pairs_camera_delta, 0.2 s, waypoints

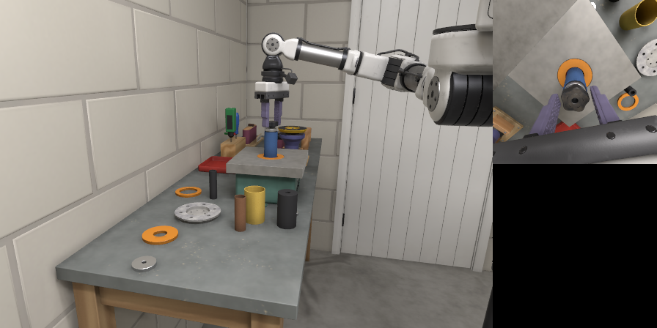R 77 -128 1032, -1 97 26, -67 19 -72, 48. Base. Camera 377, 0 -97 -26

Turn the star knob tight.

position x=-1 y=-1 z=+1 rotation rx=+0.1 ry=-7.7 rz=-2.1 grip=-37 | base forward=-1 left=+0 turn_left=+0.0
